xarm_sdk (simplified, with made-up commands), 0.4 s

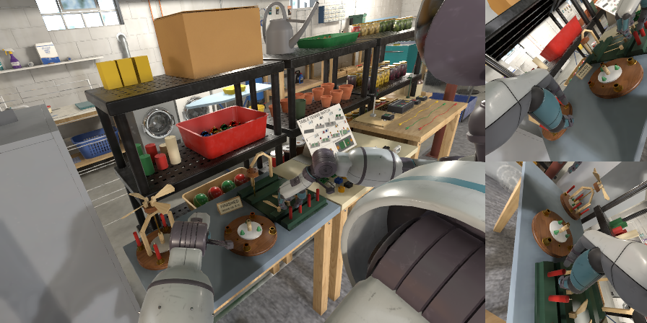R 698 -117 863, 30 -16 -94, 48 88 0, 13, tips 21 34 153, 23 82 155, 9 54 93. L 662 291 928, 33 2 -94, -85 45 -28, 16, tips 21 -33 153, 23 -84 155, 9 -54 93. Base. Camera 1 453 1546, 79 -42 -46, -52 -85 -11
right.set_servo_cartesian([698.1, -116.8, 862.8, 179.7, 20.1, 151.5])
right.set_gripper_position(96)
right.move_thumb(21.2, 34.3, 152.9)
right.move_index(23.5, 81.8, 155.0)
right.move_middle(8.7, 54.4, 93.1)
left.set_servo_cartesian([662.0, 291.3, 928.4, -163.3, 9.5, -115.1])
left.set_gripper_position(111)
left.move_thumb(21.5, -32.9, 153.0)
left.move_index(23.0, -83.6, 154.9)
left.move_middle(8.8, -54.0, 93.0)
base.move(0.0, 0.0, 0.0)

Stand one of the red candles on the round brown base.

right.set_servo_cartesian([698.5, -116.4, 846.7, 179.7, 20.2, 151.6])
right.set_gripper_position(93)
right.move_thumb(21.1, 34.5, 152.9)
right.move_index(23.2, 82.4, 155.2)
right.move_middle(8.7, 54.5, 92.8)
left.set_servo_cartesian([662.3, 291.3, 928.3, -163.3, 9.5, -115.1])
left.set_gripper_position(112)
left.move_thumb(21.7, -32.9, 153.0)
left.move_index(23.1, -84.0, 154.9)
left.move_middle(8.7, -53.9, 92.8)
base.move(-0.1, -0.1, 0.0)
